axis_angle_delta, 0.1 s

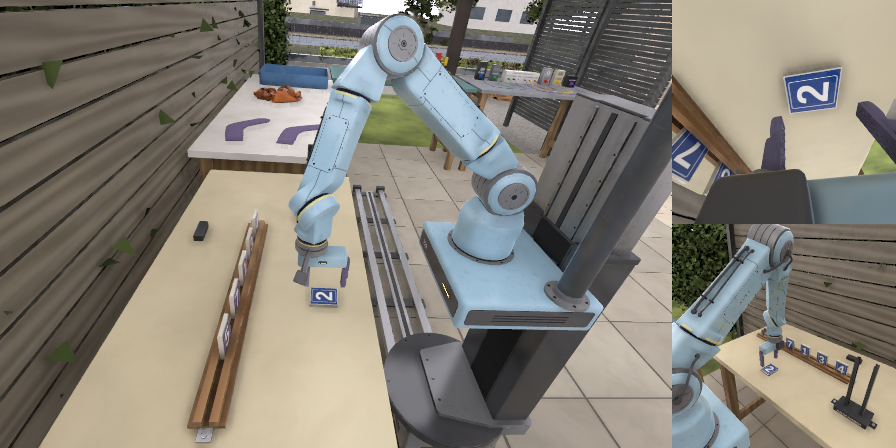R 502 120 60, 1 2 -100, -100 -2 -1, 72. Camera 513 711 596, -8 -84 -54, -100 5 8

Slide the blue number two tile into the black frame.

position: 0.1 -0.5 -0.7; rotation: -0.41 -0.03 -0.91 2.7
